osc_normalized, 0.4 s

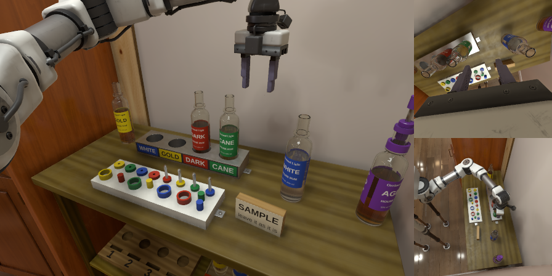R 743 -173 286, 1 0 -100, -18 -98 0, 56. Base. Camera 176 -319 457, 78 40 -48, 44 -90 -4

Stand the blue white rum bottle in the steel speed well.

[-0.153, -0.528, 0.010, 0.005, 0.003, -0.108, -0.01, 0.000, 0.000, 0.000]
